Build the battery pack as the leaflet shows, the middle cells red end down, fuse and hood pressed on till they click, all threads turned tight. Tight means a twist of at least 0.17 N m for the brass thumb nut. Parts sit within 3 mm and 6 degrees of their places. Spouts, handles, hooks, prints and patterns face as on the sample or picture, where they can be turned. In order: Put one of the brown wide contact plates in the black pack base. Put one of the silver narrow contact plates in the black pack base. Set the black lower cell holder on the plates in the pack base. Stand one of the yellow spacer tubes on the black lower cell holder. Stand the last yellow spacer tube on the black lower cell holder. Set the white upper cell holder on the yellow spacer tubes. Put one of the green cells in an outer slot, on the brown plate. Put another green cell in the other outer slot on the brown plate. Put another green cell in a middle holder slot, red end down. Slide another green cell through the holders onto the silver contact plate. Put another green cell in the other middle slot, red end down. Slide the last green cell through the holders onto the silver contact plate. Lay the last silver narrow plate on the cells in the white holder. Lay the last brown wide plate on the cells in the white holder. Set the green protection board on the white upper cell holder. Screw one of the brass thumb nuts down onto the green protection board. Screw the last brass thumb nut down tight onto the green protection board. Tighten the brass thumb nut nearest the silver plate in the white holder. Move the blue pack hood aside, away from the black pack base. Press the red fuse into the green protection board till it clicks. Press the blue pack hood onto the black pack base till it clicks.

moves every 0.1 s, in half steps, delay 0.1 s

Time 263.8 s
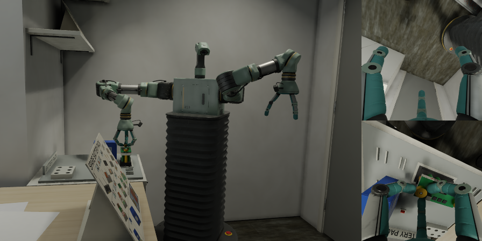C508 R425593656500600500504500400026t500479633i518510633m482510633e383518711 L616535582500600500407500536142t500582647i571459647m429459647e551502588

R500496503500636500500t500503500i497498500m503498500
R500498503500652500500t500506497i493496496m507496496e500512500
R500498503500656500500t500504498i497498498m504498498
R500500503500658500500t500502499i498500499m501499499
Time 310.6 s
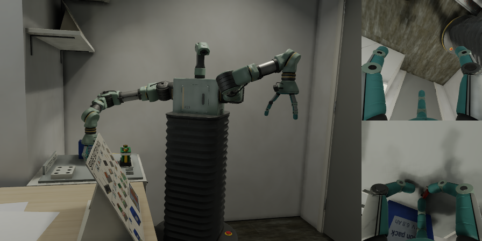C508 R379614650500600500402500479030t500477633i520511632m480512632e385535718 L615535582500600500407500536142t500582647i571459647m429459647e551502588

hold
hold
Rt500503500i498499500m502499500
Rt500503499i497499499m503498499
Rt500502500i498499500m502499500
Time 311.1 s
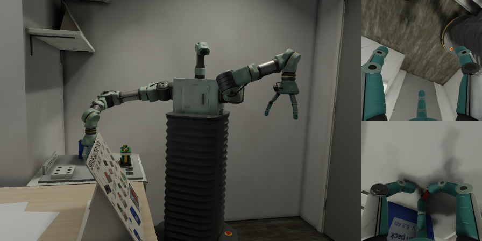C508 R379614650500600500402500479029t500478633i520511632m480511632e385535718 L615535582500600500407500536142t500582647i571459647m429459647e551502588

Rt500502499i497498499m503499499
Rt500502500i498499500m502499500
R500496500t500504500i497498500m504498500
R497496500t500500499i499500500m501499500
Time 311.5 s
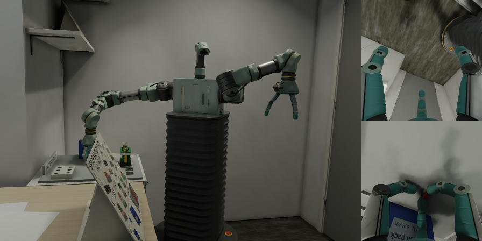C508 R379614650500600500402500479023t500481632i517510632m483510632e385535718 L615535582500600500407500536142t500582647i571459647m429459647e551502588

Rt500501498i496498497m504498497
Rt500503497i493496495m507496495
Rt500504498i492496495m508496495
hold
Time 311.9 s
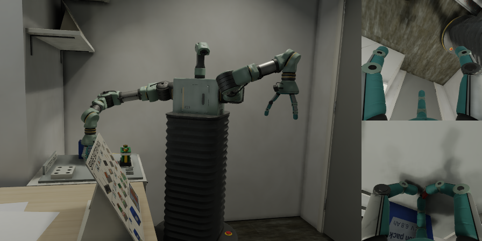C508 R379614650500600500402500479019t500484630i516507631m484507631e385535718 L615535582500600500407500536142t500582647i571459647m429459647e551502588

hold
hold
R503482500
R503464500
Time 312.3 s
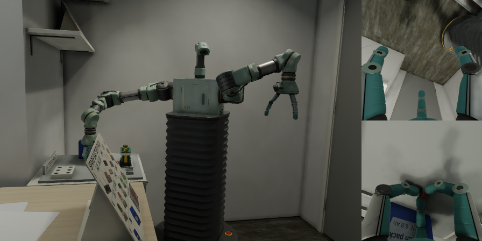C508 R378614650500600500402500479017t500486629i516506631m484506631e385535718 L615535582500600500407500536142t500582647i571459647m429459647e551502588

R504436501
R506412502500506500500
R513398502499518502500
R523394500499538504500
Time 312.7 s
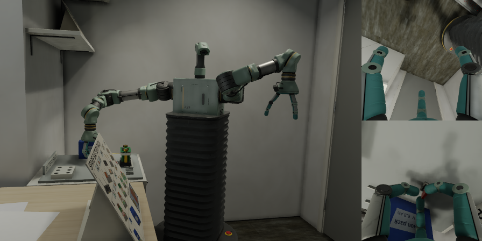C508 R379607650500600500402500480017t500486629i516506631m484506631e384532719 L615535582500600500407500536142t500582647i571459647m429459647e551502588

R538412499500564507500
R552438497498588509500
R562464497496606512500
R568480496493614512500
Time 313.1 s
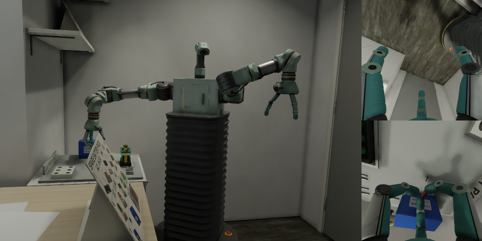C508 R383592650497600500400497508017t500486629i516506631m484506631e384528721 L615535582500600500407500536142t500582647i571459647m429459647e551502588

R571488495490620513500
R571490495488620513500
R571490495488622513500
R571490495485622514500
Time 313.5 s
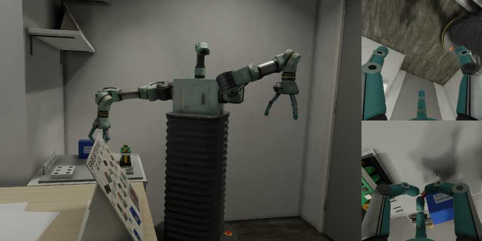C508 R395590649488599500430492571017t500486629i516506631m484506631e384531717 L615535582500600500407500536142t500582647i571459647m429459647e551502588

R571490495482622514500
R571490495479620514500
R571492498476620515500e506512442
R572490496475620514500e505494434
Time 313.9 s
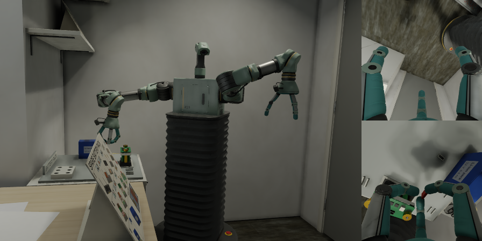C508 R404589648482598501481496598017t500486629i516506631m484506631e385534711 L616535582500600500407500536142t500582647i571459647m429459647e551502588

R571490495472620514500e505480426
R571490495469618515500e508480422
R570492497468618513500e511474418
R570492497466616515500e517476410
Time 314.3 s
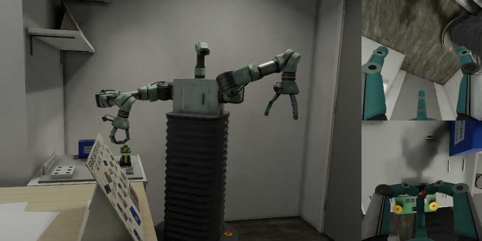C508 R415588647474597501544511589017t500486629i516506631m484506631e385533701 L616535582500600500407500536142t500582647i571459647m429459647e551502588

R564494498468608513500e518472412
R557498497469596512500e521478418
R544506498476574509500e518486436
R531514498481554506500e517496453
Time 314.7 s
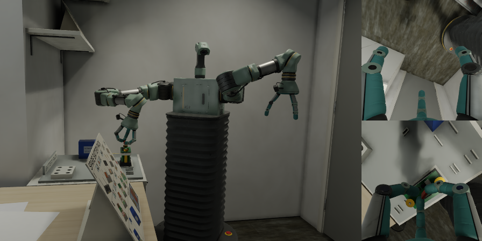C508 R426587646467594501586530541017t500486629i516506631m484506631e389528685 L616535582500600500407500536142t500582647i571459647m429459647e551502588

R517516500489532504500e511502471
R509516502e504498485
R503512502e504498491
Re501494496
